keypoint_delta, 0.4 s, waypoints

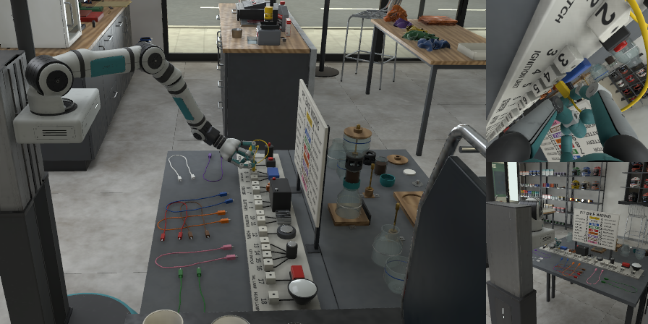R 58 954 1940, 83 52 -18, 49 -85 -18, 38, tips 0 28 99, 11 5 142, 16 21 108, -16 21 108, -9 6 141. Base. Camera 1022, 1 44 90, 100 -2 0

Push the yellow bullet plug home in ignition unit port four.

R497511471500502542505503558t500500500i486494493m500500500r500500500l512491495 B500500500
